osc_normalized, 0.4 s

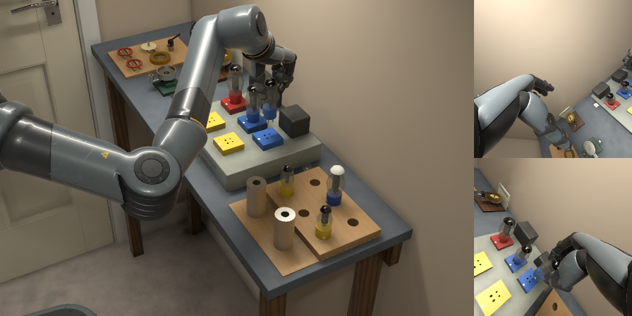R 652 -86 170, 2 0 -100, 88 47 2, 26, tips 17 27 123, 26 70 125, 6 69 125, -14 42 57. L 576 230 398, 0 0 -100, -100 0 0, 96, tips 17 13 122, 29 -106 123, 6 -107 125, -18 -107 121. Camera 171 -1111 898, 29 72 -63, 93 -37 0

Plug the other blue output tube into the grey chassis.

[-0.009, 0.017, -0.137, -0.002, 0.000, 0.031, 0.77, 0.000, 0.000, 0.000, 0.000, 0.000, 0.000, 0.000, 0.000, 0.000, 0.000, 0.000, 0.000, 0.000, 0.000, 0.000, 0.000, 0.000, 0.000, -1.00, 0.000, 0.000, 0.000, 0.000, 0.000, 0.000, 0.000, 0.000, 0.000, 0.000, 0.000, 0.000]
